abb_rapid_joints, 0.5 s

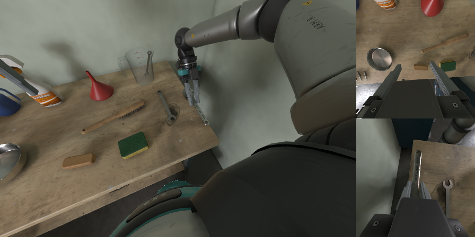R joints 97 37 -122 75 -60 92 29, 368 -225 48, -52 -1 -85, -2 100 1, 23. L joints 108 57 -90 96 -79 104 -140, 410 261 234, 0 0 -100, 0 -100 0, 80. Torso joints 276. Camera 76 -27 433, 51 -21 -83, -39 -92 0
T_ROB_R: MoveAbsJ [96.7,37.3,-122.1,75.3,-60.2,91.6,28.9], vmax, fine, tool0;
T_ROB_R: g_MoveTo 22.7;
T_ROB_L: MoveAbsJ [107.6,57.0,-89.8,96.1,-78.7,103.7,-139.6], vmax, fine, tool0;
T_ROB_L: g_MoveTo 80.0;
Set_torso [276.3];

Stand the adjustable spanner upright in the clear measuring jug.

T_ROB_R: MoveAbsJ [112.2,43.6,-114.8,90.9,-63.9,90.6,32.2], vmax, fine, tool0;
T_ROB_R: g_MoveTo 0.0;
